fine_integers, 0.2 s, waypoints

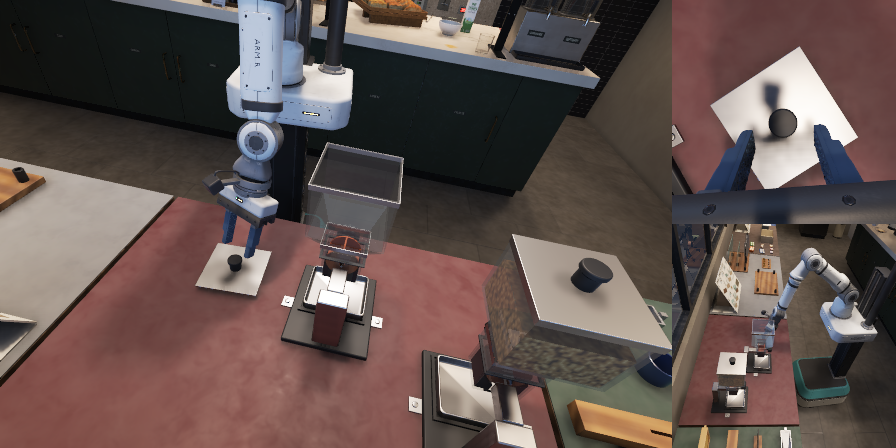R 582 20 70, 27 -17 -95, -52 -85 0, 52. Camera 1063 185 577, -75 4 -66, -6 99 12
58195,1967,6975,29020,-8118,4741,5164

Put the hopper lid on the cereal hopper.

59423,1435,3775,29020,-7999,4790,5164
